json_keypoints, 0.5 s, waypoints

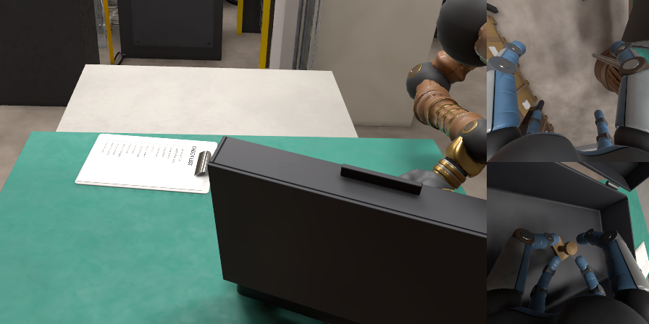R 558 128 80, 66 28 -70, 41 -91 2, 54, tips 0 -37 179, 37 0 179, 1 36 179, -36 0 178. L 420 613 278, 10 -3 -99, 47 -88 7, 195, tips 0 110 179, 110 0 179, 0 -110 179, -110 0 179. Camera 885 917 814, -6 -82 -56, -100 4 5
{"right": {"points": [478.7, 94.7, 163.3, 542.7, 162.2, 78.9, 572.9, 94.7, 80.4], "thumb": [0.0, -37.2, 178.5], "index": [36.6, -0.1, 178.7], "middle": [0.5, 36.3, 178.6], "ring": [-36.3, 0.0, 178.4]}, "left": {"points": [408.4, 616.5, 397.1, 471.1, 518.4, 285.5, 369.2, 707.5, 269.9], "thumb": [0.0, 109.8, 178.8], "index": [109.9, 0.0, 178.8], "middle": [0.0, -109.9, 178.8], "ring": [-109.9, 0.0, 178.8]}}

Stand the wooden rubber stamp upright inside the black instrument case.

{"right": {"points": [444.2, 79.3, 237.5, 500.8, 157.4, 150.7, 541.5, 67.3, 152.5], "thumb": [0.0, -48.5, 178.7], "index": [49.6, -0.1, 178.7], "middle": [-0.5, 49.3, 178.6], "ring": [-48.4, 0.0, 178.6]}, "left": {"points": [407.8, 616.4, 397.3, 470.7, 518.5, 285.8, 368.8, 707.6, 270.2]}}
